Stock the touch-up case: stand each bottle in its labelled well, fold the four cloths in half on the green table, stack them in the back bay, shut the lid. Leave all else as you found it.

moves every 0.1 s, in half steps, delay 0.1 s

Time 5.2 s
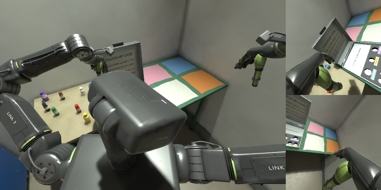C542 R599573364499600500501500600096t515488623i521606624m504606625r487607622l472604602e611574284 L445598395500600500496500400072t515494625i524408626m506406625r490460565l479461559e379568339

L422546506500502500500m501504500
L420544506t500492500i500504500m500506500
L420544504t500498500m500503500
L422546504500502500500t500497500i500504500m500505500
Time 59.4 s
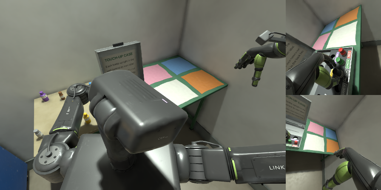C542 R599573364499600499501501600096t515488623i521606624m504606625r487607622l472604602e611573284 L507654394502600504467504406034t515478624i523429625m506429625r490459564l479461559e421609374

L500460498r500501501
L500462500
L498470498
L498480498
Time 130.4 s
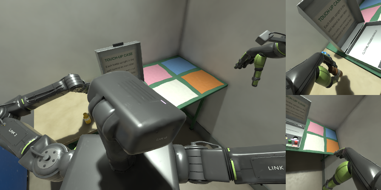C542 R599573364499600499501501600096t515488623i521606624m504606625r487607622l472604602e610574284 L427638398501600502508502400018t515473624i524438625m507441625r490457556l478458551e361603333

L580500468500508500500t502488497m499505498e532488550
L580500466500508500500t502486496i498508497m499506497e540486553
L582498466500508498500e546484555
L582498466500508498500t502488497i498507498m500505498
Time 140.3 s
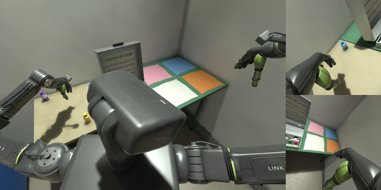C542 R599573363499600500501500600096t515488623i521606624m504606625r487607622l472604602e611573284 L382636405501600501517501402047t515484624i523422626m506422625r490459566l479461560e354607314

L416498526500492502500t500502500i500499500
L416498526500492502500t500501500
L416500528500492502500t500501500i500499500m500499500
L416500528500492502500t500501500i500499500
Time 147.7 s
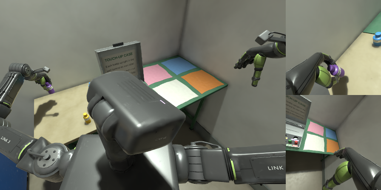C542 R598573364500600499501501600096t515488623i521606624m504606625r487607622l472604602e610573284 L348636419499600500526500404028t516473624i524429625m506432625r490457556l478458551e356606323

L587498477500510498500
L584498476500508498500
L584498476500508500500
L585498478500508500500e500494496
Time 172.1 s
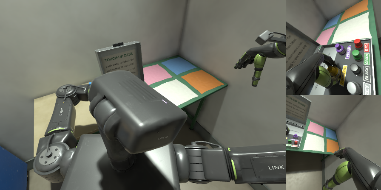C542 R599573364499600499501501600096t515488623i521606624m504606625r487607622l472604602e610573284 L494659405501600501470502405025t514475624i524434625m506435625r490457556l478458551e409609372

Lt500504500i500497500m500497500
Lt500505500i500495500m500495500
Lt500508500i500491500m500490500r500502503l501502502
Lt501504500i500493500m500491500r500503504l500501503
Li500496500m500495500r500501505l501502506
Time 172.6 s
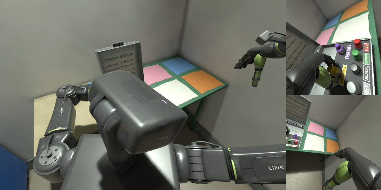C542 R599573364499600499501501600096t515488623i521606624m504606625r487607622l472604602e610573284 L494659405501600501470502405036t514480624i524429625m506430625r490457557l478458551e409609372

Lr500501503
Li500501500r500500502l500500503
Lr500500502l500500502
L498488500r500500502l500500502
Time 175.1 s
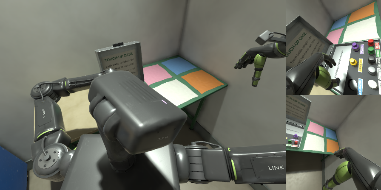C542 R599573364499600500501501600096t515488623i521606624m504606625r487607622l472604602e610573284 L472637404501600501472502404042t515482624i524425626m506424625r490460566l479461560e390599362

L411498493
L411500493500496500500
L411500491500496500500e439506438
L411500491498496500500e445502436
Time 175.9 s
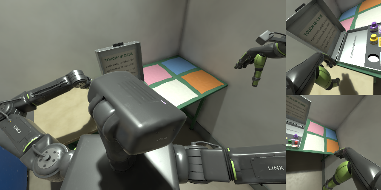C542 R599573363499600500501500600096t515488623i521606624m504606625r487607622l472604602e610574284 L433636401500600501478501403042t515482624i524425626m506424625r490460566l479461560e364603337

L420500534498496500500t500502500i500497500m501498500
L428500550
L436500561t500504500i500496500m500496500
L449500570m500497500
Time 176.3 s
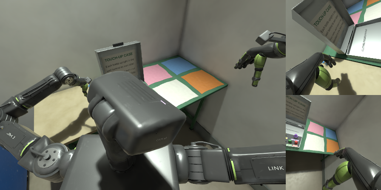C542 R599573363499600500501500600096t515488623i521606624m504606625r487607622l472604602e610574284 L416636409500600500480500402045t515483624i524423626m506423625r490460566l479461560e360605331

L460498577t500504500i500496500m500496500e519492533
L466498581
L470498583t500504500i500496500m500496500
L474500582
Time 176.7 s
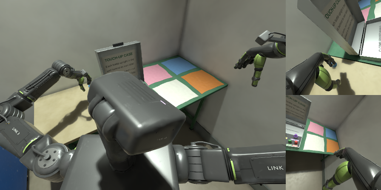C542 R599573364500600500501500600096t515488623i521606624m504606625r487607622l472604602e610574284 L406637425500600499480499402053t515487624i524419626m506419625r490460566l479461560e364604338

L476500580t500504500i500496500m500496500
L477502570
L482508560
L487514545
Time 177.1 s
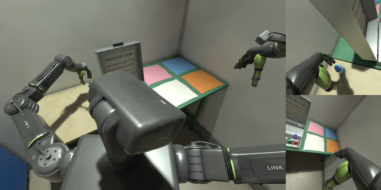C542 R599573364500600499501501600096t515488623i521606624m504606625r487607622l472604602e610574284 L400637443500600499480499402061t515491624i524415626m506415625r490460566l479461560e373604349

L492520533502500500500
L498528522
L501532516
L503530512
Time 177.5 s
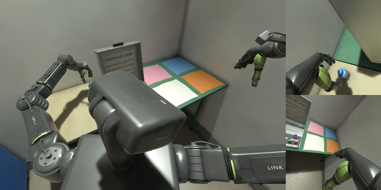C542 R599573364500600499501501600096t515488623i521606624m504606625r487607622l472604602e610574284 L398642451500600500480500402062t515491624i524414626m506414625r490460566l479461560e379606355

L501526508
L500514502
L500504498
hold
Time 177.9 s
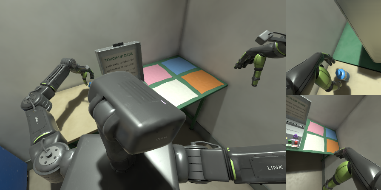C542 R599573364499600499501501600096t515488623i521606624m504606625r487607622l472604602e610574284 L399648453500600500480500402062t515491624i524414626m506414625r490460566l479461560e380609356

hold
hold
L500510500
L498520498e496504498
L498528498e496504498
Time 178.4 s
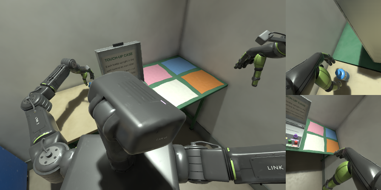C542 R599573364499600499501501600096t515488623i521606624m504606625r487607622l472604602e610574284 L399649453500600500480500402062t515491624i524414626m506414625r490460566l479461560e380609356

L498528498t500499500i500501500m500501500
L500526498
L500520498t500498500i499500500
L498518500t500493500i499502500m500502500r500500499l500499499
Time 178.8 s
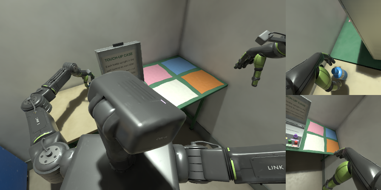C542 R599573364499600499501501600096t515488623i521606624m504606625r487607622l472604602e610574284 L399655453500600500480500402061t515491624i524415626m506415625r490460566l479461560e379611356

L498518500t500498500i500503500m500503500r500501500
L500518498t500495500i500503500r500500499l500500499
L500516498t500502500m500501500r500500501l500500501
hold
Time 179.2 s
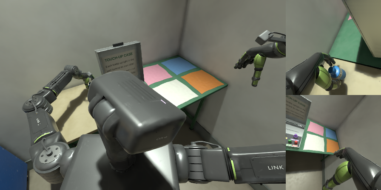C542 R599573364499600499501501600096t515488623i521606624m504606625r487607622l472604602e610574284 L399660453500600500480500402054t515487624i524417626m506418625r490460566l479461559e379613356

hold
L500498498t500495500i500505500m500505500
Lt500495500
Li500505500m500505500
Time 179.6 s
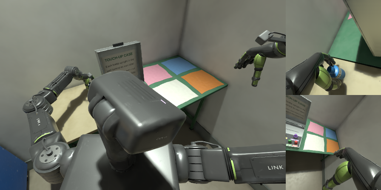C542 R599573364499600499501501600096t515488623i521606624m504606625r487607622l472604602e610574284 L399661453500600500480500402054t515488624i523419626m506418625r490460566l479461560e379614356

Lt500496500i500505500m500505500
Lt500496500i500505500m500505500
Li500505500m500505500
Lt500496500i500506500m500505500
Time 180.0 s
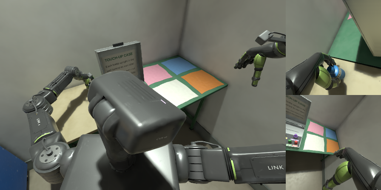C542 R599573364499600499501501600096t515488623i521606624m504606625r487607622l472604602e610574284 L399661453500600500480500402041t515482624i523426626m506425625r490460566l479461560e379614356

Lt500496500i500505500m500505500
Lt500501500i500501500m500505500
Lm500505500
Lt500495499i500504499m500501499r500500499l500500499
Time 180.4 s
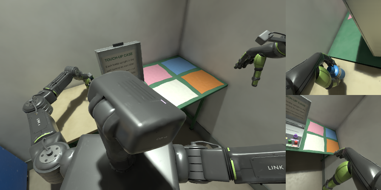C542 R599573364499600499501501600096t515488623i521606624m504606625r487607622l472604602e610574284 L399661453500600500480500402036t515481624i524429626m506431626r490460566l479461560e379614356

Lt501487498i499507499m500503499r500500497l500500498
Lt501485497i499507498m500503498l501500497
Lt501486498r500500497
Li499508498m500505498r500500497l501499497
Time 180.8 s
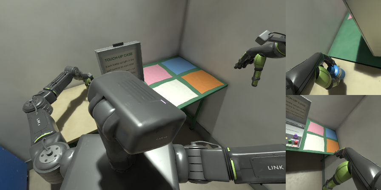C542 R599573364499600499501501600096t515488623i521606624m504606625r487607622l472604602e610574284 L399661453500600500480500402033t515479624i524430625m506432625r490460564l479461558e379614356

Lr500500497
Lt501487497r500500497l500500498
Lt501486497m500506498r500500497l500500498
Li499509498l500500498
Lr500499497l500499498
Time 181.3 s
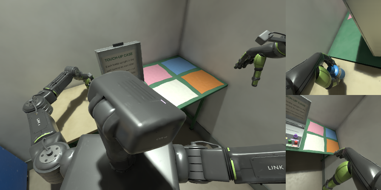C542 R599573364499600499501501600096t515488623i521606624m504606625r487607622l472604602e610574284 L399661453500600500480500402033t515479624i524430625m507432625r490460560l479460554e379614356

Lt501485497l500499498
L498496498i499510498l500499498
L498484498m499507498r500499499
L498468498t502484497r500499499l500499499
L500454498
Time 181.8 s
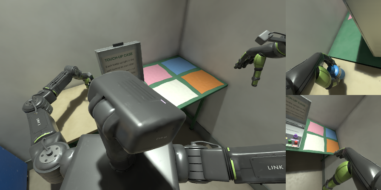C542 R599573364499600499501501600096t515488623i521606624m504606625r487607622l472604602e610574284 L399659453500600500480500402033t515479624i524430625m506432625r490459557l478459552e379613356

L500444498t502482496i499510498r499499499
L500440498r499499499
L500440498
L501442492
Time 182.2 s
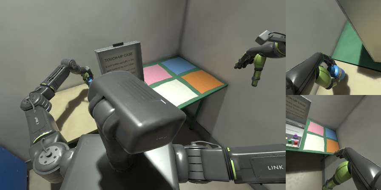C542 R599573364499600499501501600096t515488623i521606624m504606625r487607622l472604602e610574284 L399647453500600500480500402033t515479624i524430626m506432625r490458556l478458551e380609356

L505446484
L512456467e478480480
L518468446e463484465
L523482430500502500500e454494451
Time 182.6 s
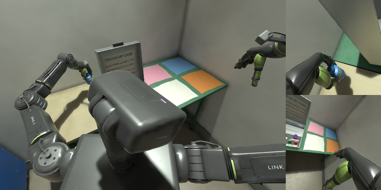C542 R599573364499600499501501600096t515488623i521606624m504606625r487607622l472604602e610573284 L401637448500600500480500402033t515479624i524430626m506432625r489457556l478458551e378604354

L526494420e454504449
L530498416e458504449
L530498414498502498500e462500449
L532498413498504498500
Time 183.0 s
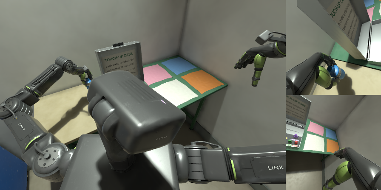C542 R599573364500600499501501600096t515488623i521606624m504606625r487607622l472604602e610573284 L407636430500600501479501402033t515479624i524430626m506432625r489457556l478458551e368604343

L532498415
L532500417498502500500
L536500419498502500500
L546498424
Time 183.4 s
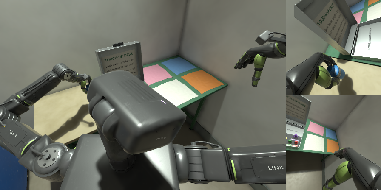C542 R599573364499600499501501600096t515488623i521606624m504606625r487607622l472604602e610573284 L414636412500600500477500403033t515479624i524430626m506432625r489457556l478458551e361605333

L557498433500504500500
L568500447
L577500458500504498500e516484527
L584498474e525480544
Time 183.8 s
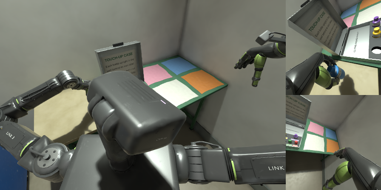C542 R599573363500600500501500600096t515488623i521606624m504606625r487607622l472604602e610573284 L427636398500600501475501403033t515479624i524430626m506432625r489457556l478458551e360605330

L587498485500502500500e535486560
L588500493500502500500
L588498495500504500500
L588498497i498511497r500499500
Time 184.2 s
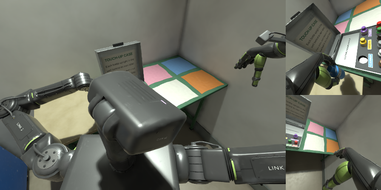C542 R599573364500600500501500600096t515488623i521606624m504606625r487607622l472604602e610573284 L447636395500600501473501404033t515479624i524430626m506432625r489457556l478458551e367601342

L588498497502502500500
L584498498502502500500
L578502496502502500500e564484549
L560512497
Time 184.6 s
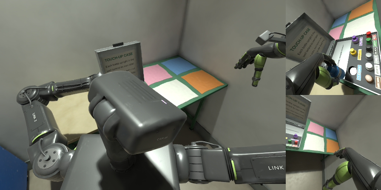C542 R599573364500600499501501600096t515488623i521606624m504606625r487607622l472604602e610573284 L466636394500600502471502404032t515479624i523430626m506432625r490457556l478458551e382599357

L538522497
L518534499500502498500
L506540500
L500538498
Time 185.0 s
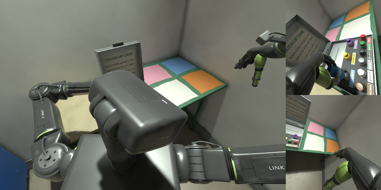C542 R599573364499600500501500600096t515488623i521606624m504606625r487607622l472604602e610573284 L474642394500600502471502404032t515479624i523430625m506432625r490457556l478458551e390599363

L498530498
L498514500
hold
hold
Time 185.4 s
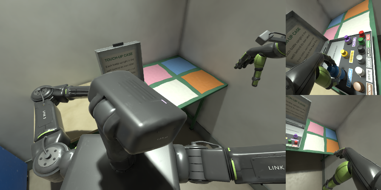C542 R599573364499600499501501600096t515488623i521606624m504606625r487607622l472604602e610573284 L474648394500600502470502405032t515479624i523430625m506432625r490457556l478458551e390603363

L498504498
L498508498
L498510498
L500510498
L500508498
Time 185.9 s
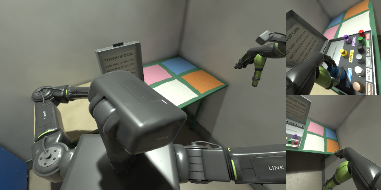C542 R599573364499600499501501600096t515488623i521606624m504606625r487607622l472604602e610573284 L474649394500600502470502405032t515479624i523430625m506432625r490457556l478458551e390604363

L498506498
L498506498
L498506498
L498506500
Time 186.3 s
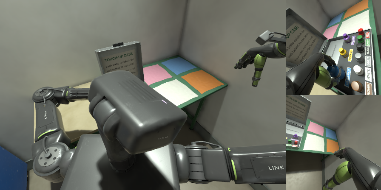C542 R599573364499600499501501600096t515488623i521606624m504606625r487607622l472604602e610573284 L474651394500600502470502405032t515479624i523430625m506432625r490457556l478458551e390606363

L498506500
L498506500
L498504498
L498502498
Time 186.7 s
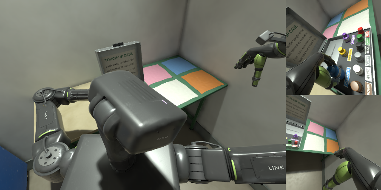C542 R599573364499600499501501600096t515488623i521606624m504606625r487607622l472604602e610573284 L474653394500600502470502405032t515479624i523430625m506432625r490457556l478458551e390607363

hold
hold
hold
L498504498
L498512498
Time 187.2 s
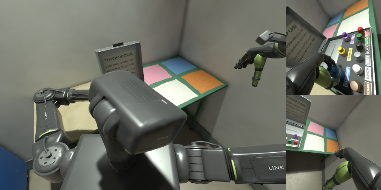C542 R599573364499600499501501600096t515488623i521606624m504606625r487607622l472604602e610573284 L474654394500600502470502405032t515479624i523430625m506432625r490457556l478458551e390607363

L498516500
L498514500e506504502
L500514498e504502502
L500512498502500500500
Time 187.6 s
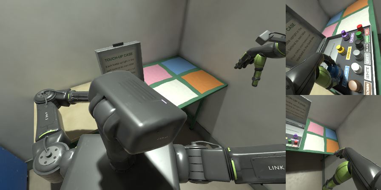C542 R599573364499600499501501600096t515488623i521606624m504606625r487607622l472604602e610573284 L474657394500600502470502405032t515479624i523430625m506432625r490457556l478458551e390609363

L498508498
hold
hold
Lt501487497i499508498m501505498
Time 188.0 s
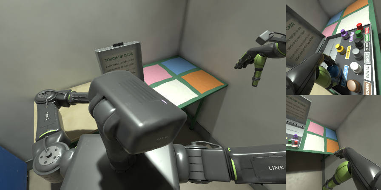C542 R599573364499600500501500600096t515488623i521606624m504606625r487607622l472604602e610573284 L474659394500600503470503405032t514479624i523430625m506432625r490457556l478458551e390609363

Lt500496500i500503500m500502500
Lt500501500i500499500m500499500
Lt500503500i500497500m499497500
Lt500505500i500495500m500495500
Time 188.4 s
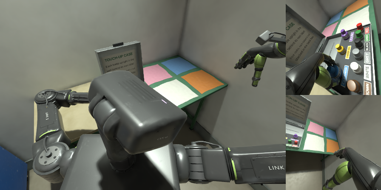C542 R599573364499600499501501600096t515488623i521606624m504606625r487607622l472604602e610573284 L474659394500600503470503405035t514480624i524429626m506431625r490457556l478458551e390609363

Lt501508500i500491500m500490500r500502503l501502503
Lt501504500i500493500r500501503l500501503
Li500496500m500495500r500502506l500501504
Lr500501504l500501502
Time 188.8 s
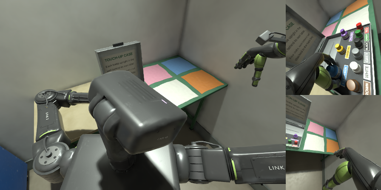C542 R599573364499600500501500600096t515488623i521606624m504606625r487607622l472604602e610573284 L474659393500600503470503405050t515486624i523421626m506421625r490458559l478459554e390609363

Li500501500l501502504
Lr500500502
Lr500500502l501501504
Lr500500502l501500502
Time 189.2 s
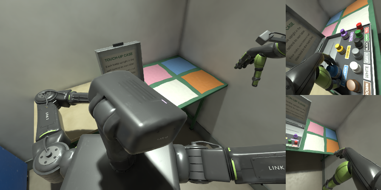C542 R599573364499600499501501600096t515488623i521606624m504606625r487607622l472604602e610573284 L474659393500600503470503405050t515486624i523421626m506421625r490459563l478461558e390609363

L498488500r500500502
L500476498r500500502
L500466498
L498462498
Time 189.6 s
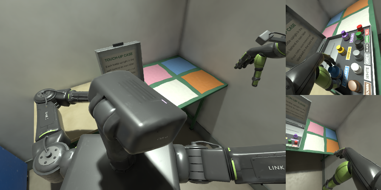C542 R599573364499600499501501600096t515488623i521606624m504606625r487607622l472604602e610573284 L474656393500600503470503405050t515486624i523421626m506421625r490459565l479461559e390608363

L498458500
L498460500
L500464498
L500472498
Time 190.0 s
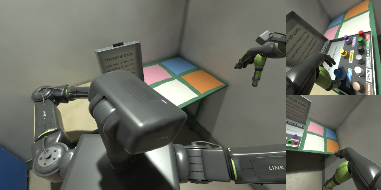C542 R599573364499600499501501600096t515488623i521606624m504606625r487607622l472604602e610573284 L474647393500600503470503405050t515486624i523421626m506421625r490459566l479461559e390604363

L498484500
L498494500
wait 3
Ri501500500r500492501l500499501
Ri502500500m501500500r500462496l502480507
